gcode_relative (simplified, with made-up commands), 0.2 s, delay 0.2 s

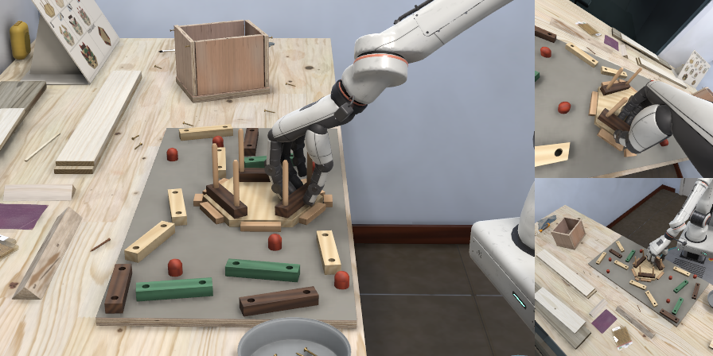R 499 -147 53, 1 0 -100, 77 -63 1, 21, tips 21 46 176, 30 89 178, 6 88 178, -18 87 173, -39 88 155. Base. Camera 829 1246 736, -18 -89 -42, -98 20 -1

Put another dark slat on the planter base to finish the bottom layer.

G91 G1 X0.0 Y0.0 Z0.0 A0.0 B0.0 C0.0 S6.4
M100 (thumb) -0.8 -11.0 3.6
M100 (index) 0.5 6.3 2.1
M100 (middle) -0.2 0.9 1.4
